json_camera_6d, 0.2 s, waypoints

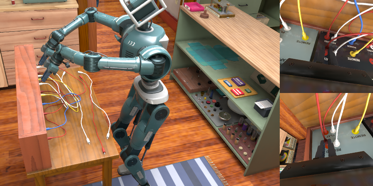R -625 -192 1876, -59 75 30, 34 57 -75, 11. L -554 -82 1710, -60 75 29, 34 57 -75, 11. Base. Camera 1979, 7 -81 -58
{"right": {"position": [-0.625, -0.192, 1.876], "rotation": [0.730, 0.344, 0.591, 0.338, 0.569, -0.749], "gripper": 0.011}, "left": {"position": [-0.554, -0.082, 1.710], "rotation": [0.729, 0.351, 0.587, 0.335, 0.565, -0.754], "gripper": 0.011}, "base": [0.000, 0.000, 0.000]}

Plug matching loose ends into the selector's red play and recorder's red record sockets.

{"right": {"position": [-0.628, -0.191, 1.875], "rotation": [0.730, 0.344, 0.591, 0.338, 0.570, -0.749], "gripper": 0.000}, "left": {"position": [-0.558, -0.082, 1.710], "rotation": [0.729, 0.350, 0.588, 0.336, 0.566, -0.753], "gripper": 0.000}, "base": [0.000, 0.000, 0.000]}
